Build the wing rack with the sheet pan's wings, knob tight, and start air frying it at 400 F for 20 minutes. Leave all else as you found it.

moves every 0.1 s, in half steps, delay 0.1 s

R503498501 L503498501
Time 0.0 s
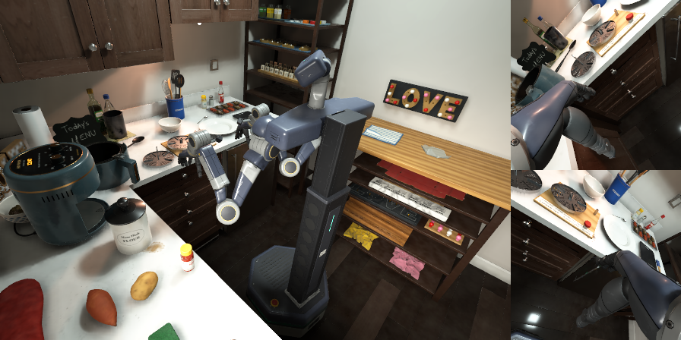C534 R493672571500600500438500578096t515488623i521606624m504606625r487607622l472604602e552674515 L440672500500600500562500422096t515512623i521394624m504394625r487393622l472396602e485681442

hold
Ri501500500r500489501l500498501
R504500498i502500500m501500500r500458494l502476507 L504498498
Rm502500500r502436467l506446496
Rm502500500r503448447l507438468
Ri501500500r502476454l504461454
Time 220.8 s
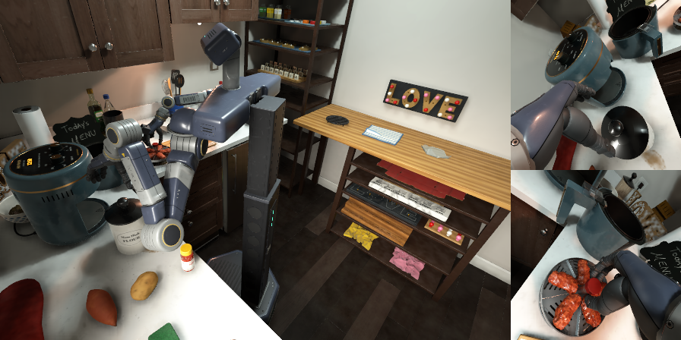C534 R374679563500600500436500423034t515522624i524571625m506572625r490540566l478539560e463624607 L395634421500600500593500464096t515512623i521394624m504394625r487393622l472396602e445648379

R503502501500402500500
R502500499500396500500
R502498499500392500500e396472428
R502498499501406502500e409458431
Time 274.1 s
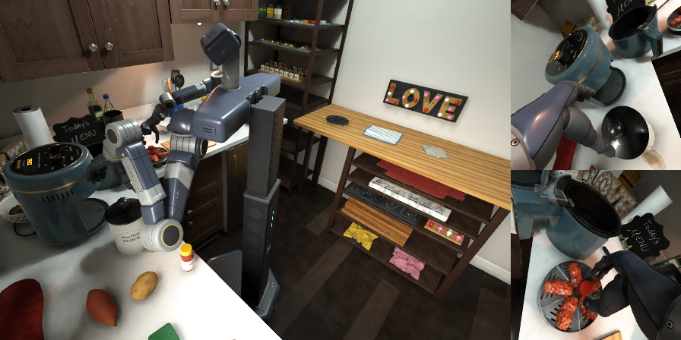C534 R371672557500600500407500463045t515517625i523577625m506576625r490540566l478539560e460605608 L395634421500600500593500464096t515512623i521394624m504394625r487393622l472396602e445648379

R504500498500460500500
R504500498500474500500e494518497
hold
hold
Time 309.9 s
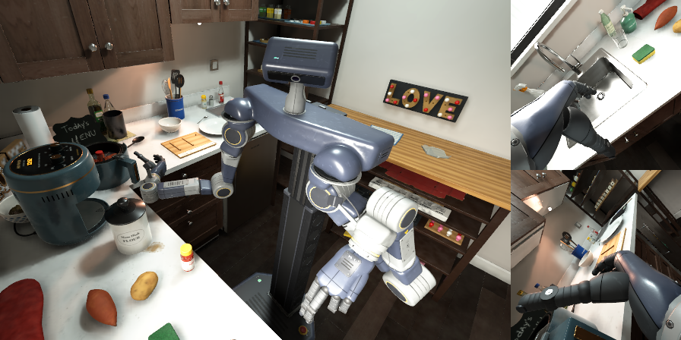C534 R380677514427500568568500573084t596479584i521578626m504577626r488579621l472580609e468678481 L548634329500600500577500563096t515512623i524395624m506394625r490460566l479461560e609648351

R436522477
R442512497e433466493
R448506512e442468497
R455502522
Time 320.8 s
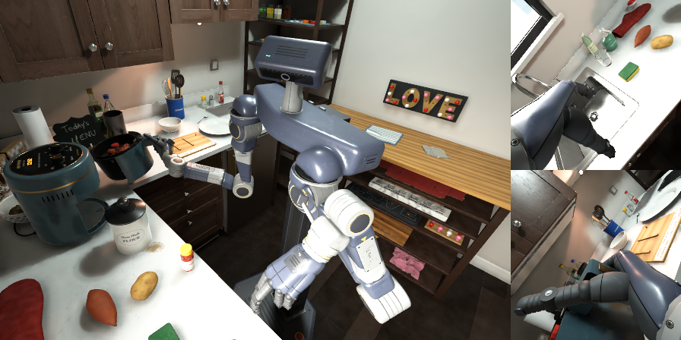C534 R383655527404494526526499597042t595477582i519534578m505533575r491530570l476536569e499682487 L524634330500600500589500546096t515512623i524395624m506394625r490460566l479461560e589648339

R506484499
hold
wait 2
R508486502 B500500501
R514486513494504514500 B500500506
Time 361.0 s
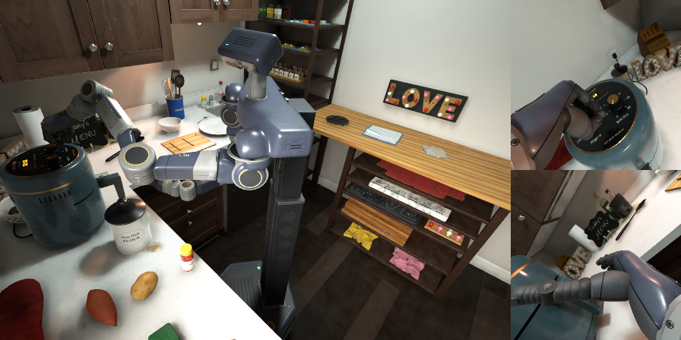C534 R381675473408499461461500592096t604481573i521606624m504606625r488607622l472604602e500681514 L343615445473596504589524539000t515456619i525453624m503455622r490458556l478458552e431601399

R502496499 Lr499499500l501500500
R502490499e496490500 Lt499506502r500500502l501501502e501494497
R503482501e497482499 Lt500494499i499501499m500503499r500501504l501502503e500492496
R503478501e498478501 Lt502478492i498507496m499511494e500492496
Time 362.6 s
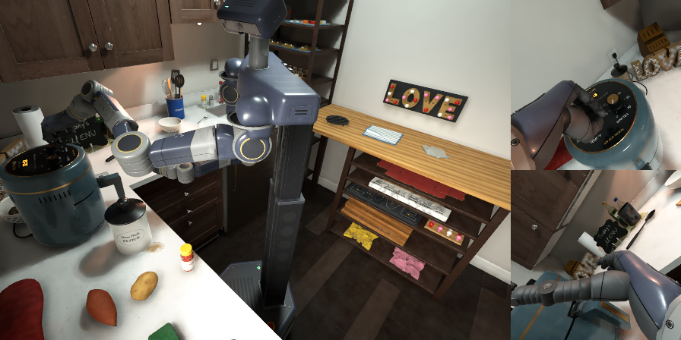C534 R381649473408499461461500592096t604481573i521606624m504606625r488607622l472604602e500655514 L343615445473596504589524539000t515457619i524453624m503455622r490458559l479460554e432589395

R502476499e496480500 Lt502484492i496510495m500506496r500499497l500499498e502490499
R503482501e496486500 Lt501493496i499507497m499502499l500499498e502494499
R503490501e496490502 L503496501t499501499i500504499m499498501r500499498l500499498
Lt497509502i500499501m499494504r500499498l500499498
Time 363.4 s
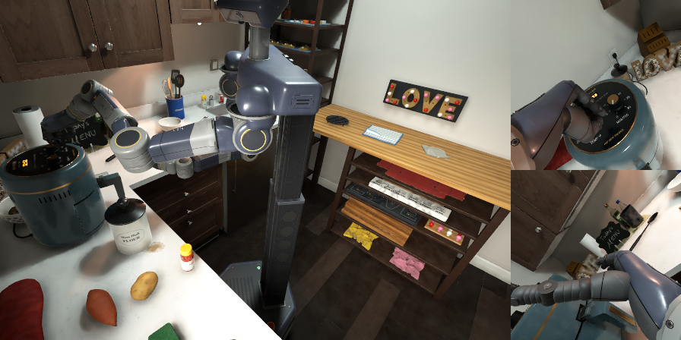C534 R381645473408499461461500592096t604481573i521606624m504606625r488607622l472604602e500651514 L343615445473596504589524539000t514465621i524452625m505450625r490457556l478458551e432588395

Lt503480493i497507496m500509494r499501502l500500502
L504492498499494498500t502492498i500497500m501498499r499501502l500500502
L504486498499486494500t501514503i502478503m501479503r500500502l500500503
L502480499500476491500t500526503i504466503m500474503r500501507l500501504
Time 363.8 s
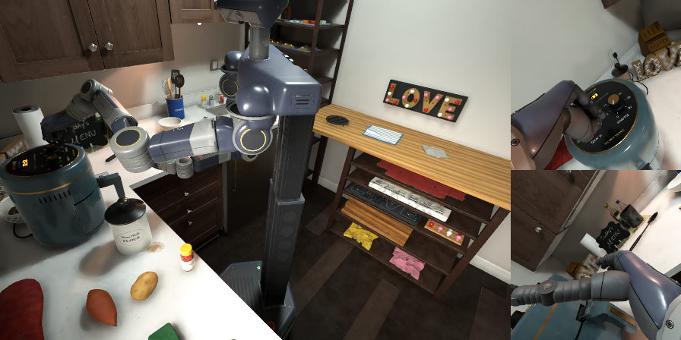C534 R381645473408499461461500592096t604481573i521606624m504606625r488607622l472604602e500651514 L343614445474596503588523541000t514459620i523453624m505451623r490459559l478459554e431586397

R503498501 L503480496500470487500t500526504i503472501m501473502l500500503
L503482489501470486500i500483499l500500502
L505486484501472488500i498495499l500500502
L507490478501482493500t500501500m500498499
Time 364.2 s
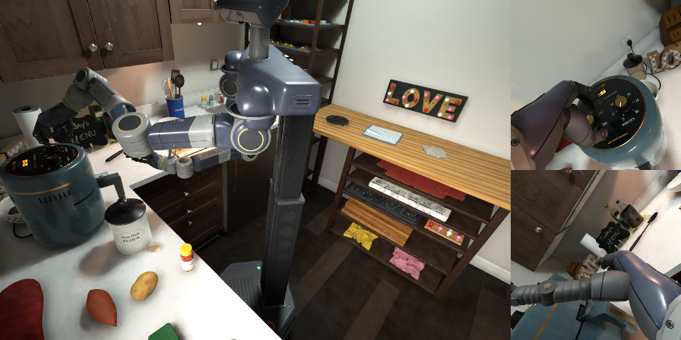C534 R381645474408499461461500592096t604481573i521606624m504606625r488607622l472604602e500651514 L343610443483599499579514560048t514485624i526422627m506422626r490460566l478460558e430580408

L508492477500492496500i499500499
L507496483l501501501
Lt501499500m501501500
Lt501499501
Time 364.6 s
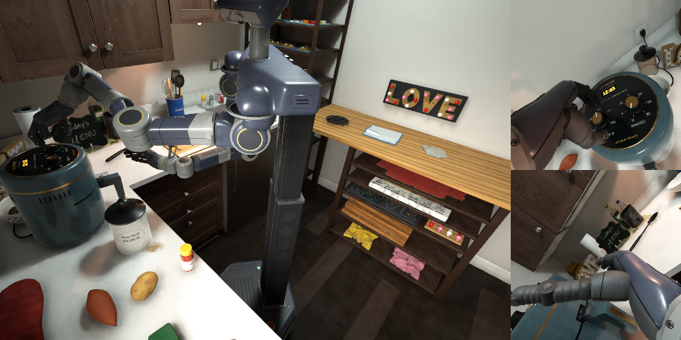C534 R381645473408499461461500592096t604481573i521606624m504606625r488607622l472604602e500651514 L344609439486599498575512565049t514485624i524422625m506421625r490460566l478460559e430579407

L503498501
hold
hold
L505498497
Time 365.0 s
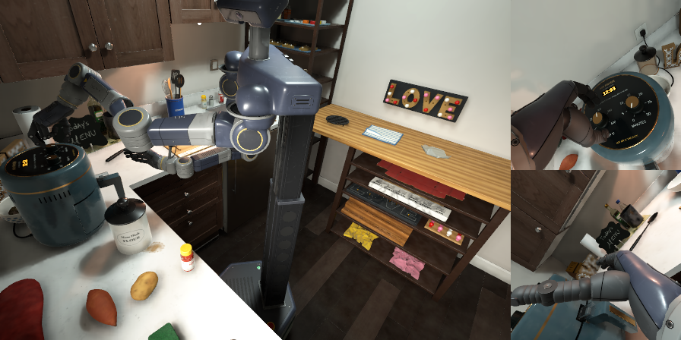C534 R381645473408499461461500592096t604481573i521606624m504606625r488607622l472604602e500651514 L344609440486599498575512565048t515485625i524422625m507422625r490460566l479461560e430579407

L507498492 B501499498
L509498486500498500500 B502498497
L511498483 B503497495
L513500482500498500500 B504496494
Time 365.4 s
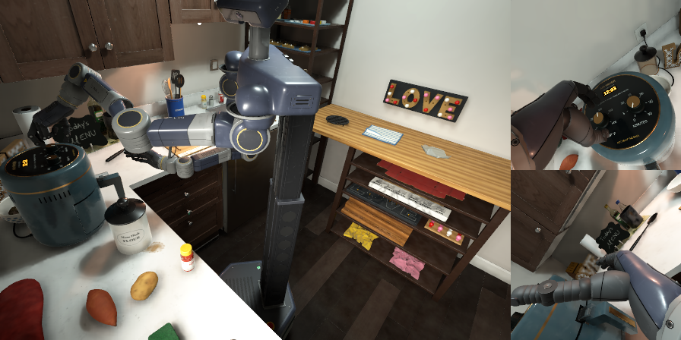C534 R381645474408499461461500592096t604481573i521606624m504606625r488607622l472604602e499651514 L344609439486599498575512565048t515484625i524422625m507422625r490460566l479461560e429580406

L516500475500496500500 B505495492
L520498469500496500500e503500467 B505494491
L521498464500496500500 B506494489
L525498462500494500500 B507493488
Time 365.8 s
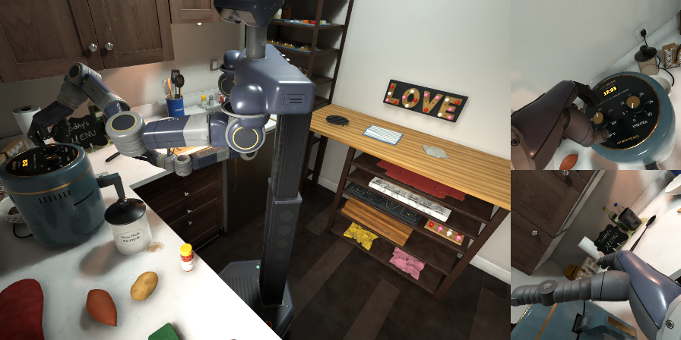C534 R378645480407499464464500593096t604481573i521606624m504606625r488607622l472604602e498651517 L344609439486599498575512565048t515484625i524422625m507422625r490460566l479461560e425581402

L528500458500494500500 B508492487
L527500452500494500500 B508491486
L530498450500494500500 B509491485
L534498448500494500500 B509490484
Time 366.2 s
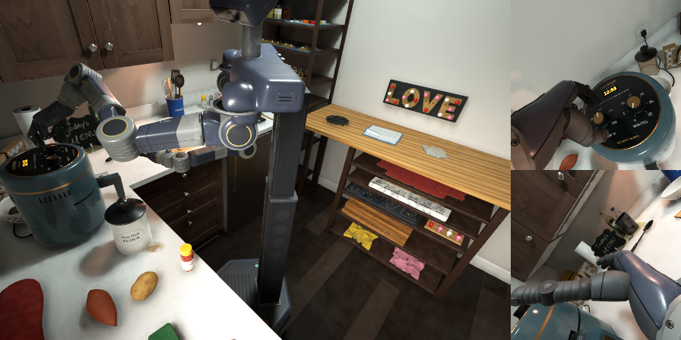C534 R375645489405499468468500595096t604481573i521606624m504606625r488607622l472604602e496651521 L344609439486599498575512565048t515484625i524422625m507422625r490460566l479461560e420584399

L534498444500494500500e516504449 B510490483
L534498441499492498500 B510489482
L536498440499492498500 B511489482
L538500439500492500500 B511489481
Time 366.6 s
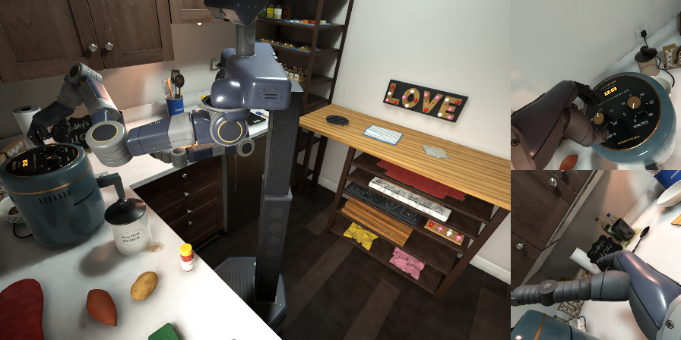C534 R371645500404499473473500596096t604481573i521606624m504606625r488607622l472604602e494651526 L344609439486599498575512565048t515484625i524422625m507422625r490460566l479461560e415586396

L537500437500492500500 B511489481
L537498437500492500500e526508447 B511488481
L539498436500492500500e527506449 B511488480
L539498436499492498500e530510450 B511488480
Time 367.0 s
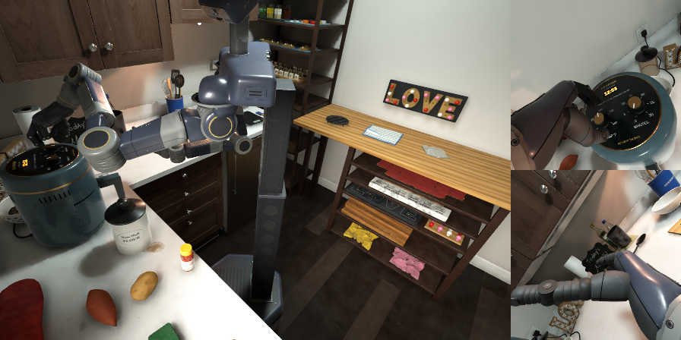C534 R368645513402499478478500598096t604481573i521606624m504606625r488607622l472604602e492652531 L344609438485599498575512565048t515484625i524422625m507422625r490460566l479461560e411589394

L540498438499492498500e531512452 B512488481
L538498439500492500500e532510454 B512488481
L534500441500494500500 B511489481
L534500441499494498500 B510489482
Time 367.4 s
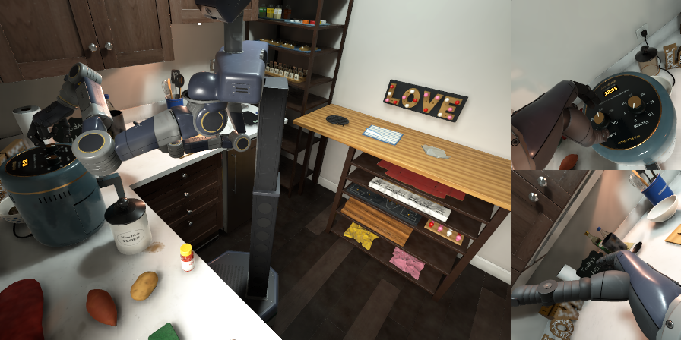C534 R365645526401499484484500599096t604481573i521606624m504606625r488607622l472604602e490651537 L344609439485599498575512565048t515484625i524422625m507422625r490460566l479461560e408592394

L537498442499492498500 B510489483
L534496445500492500500 B510490483
L530498450500494500500e532506463 B509491484
L529500453500494500500e531502465 B508491485
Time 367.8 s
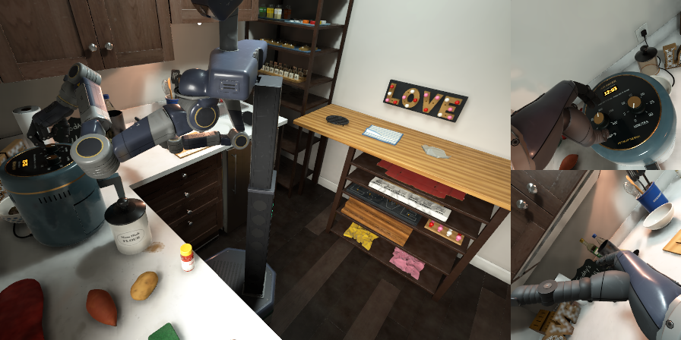C534 R363645538401499490490500599096t604481573i521606624m504606625r488607622l472604602e489651542 L344609439486599498575512565048t515484625i524422625m507422625r490460566l479461560e406594394

L528498455500494500500 B508491486
L526498459500496500500 B508492487
L522498465499496498500 B507493489
L520498469500496500500 B506494490
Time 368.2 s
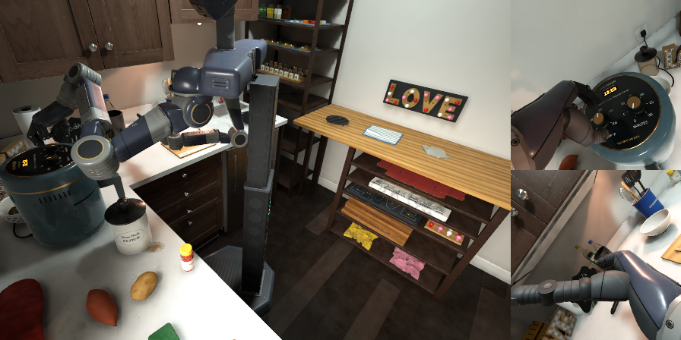C534 R363645548400499494494500600096t604481573i521606624m504606625r488607622l472604602e488651546 L344609439486599498576512564048t515484625i524422625m507422625r490460566l479461560e406596395

L519498472498496501500 B505495491
L516498475 B504496493
L513498482500498500500 B503496494
L511500487 B503497495
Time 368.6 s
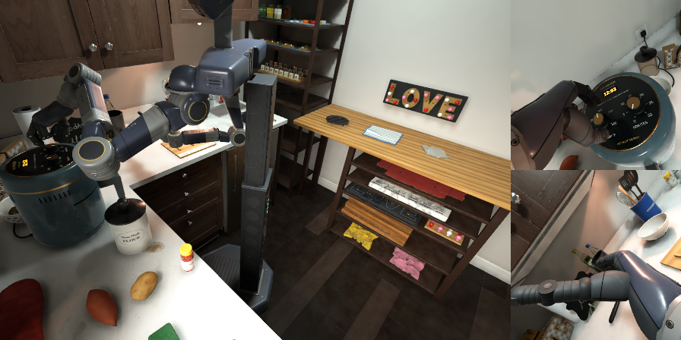C534 R362645553400499497497500600096t604481573i521606624m504606625r488607622l472604602e487651548 L344609439486599498576512564048t515484625i524422625m507422625r490460566l479461560e406597396

L508500494500498500500
L504498498
hold
hold
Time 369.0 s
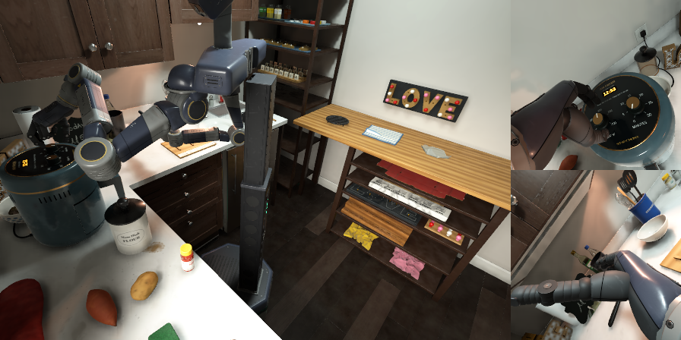C534 R362645555400499497497500600096t604481573i521606624m504606625r488607622l472604602e487651549 L344609439486599498575512565048t515484625i524422625m507422625r490460566l479461560e406597396

hold
L504498503
hold
hold
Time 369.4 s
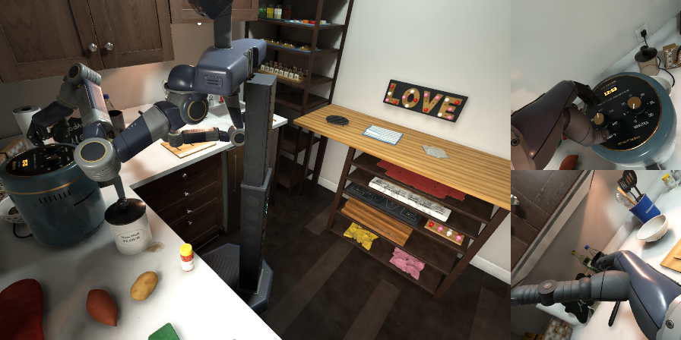C534 R362645555400499497497500600096t604481573i521606624m504606625r488607622l472604602e487651549 L344609439486599498575512565048t515484625i524422625m507422625r490460566l479461560e406597396

hold
hold
L504498495501494497500e497492499
L506500490502488495500e496482497
L506502486502480492500e491470500
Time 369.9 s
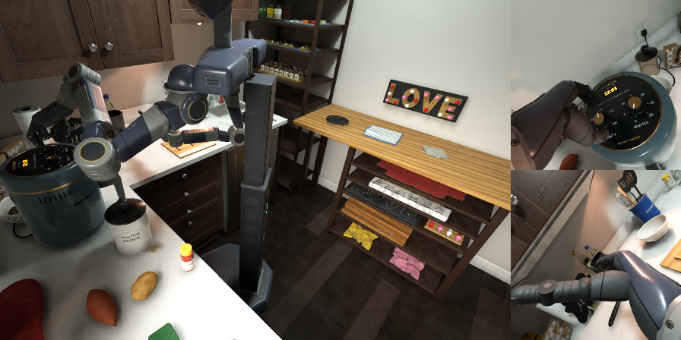C534 R362645555400499497497500600096t604481573i521606624m504606625r488607622l472604602e487651549 L344609438487599498573511567048t515484625i524422625m507422625r490460566l479461560e405596396

L505506484503474489500e494452492
L504508486502472487500e492438493
L503512489502474487500e492446498
L504512495504480491500e494468501
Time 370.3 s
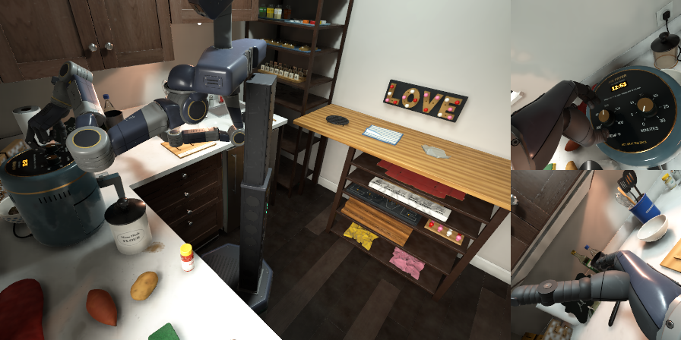C534 R362645555400499497497500600096t604481573i521606624m504606625r488607622l472604602e487651549 L345611434496600498560503580048t515484625i524422625m507422625r490460566l479461560e404584395

L504510498504486495500e495482503
L504504500501492497500
hold
hold
